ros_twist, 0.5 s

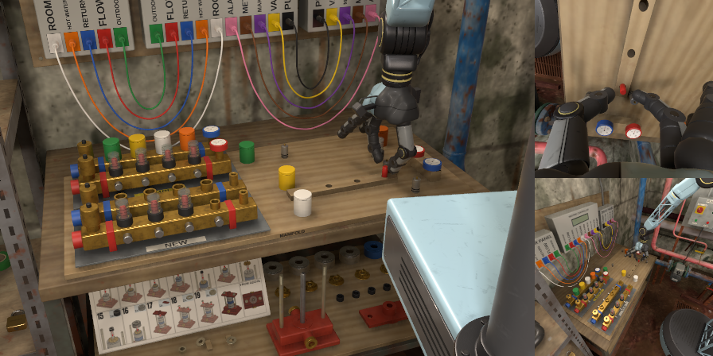R 756 53 67, 5 2 -100, 92 39 5, 29, tips 0 -27 176, 30 124 157, 0 25 178, -30 124 157. Camera -328 396 630, 88 -7 -48, -9 -100 -2

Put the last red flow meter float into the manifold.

twist: {linear: {x: 0.000, y: 0.000, z: -0.032}, angular: {x: 0.00, y: 0.00, z: 0.00}}
gripper: {position: 0.012}
thumb: {thumb_x: 0.000, thumb_y: 0.016, thumb_z: 0.000}
index: {index_x: 0.000, index_y: 0.000, index_z: 0.000}
middle: {middle_x: 0.000, middle_y: -0.017, middle_z: 0.000}
ring: {ring_x: 0.000, ring_y: 0.000, ring_z: 0.000}
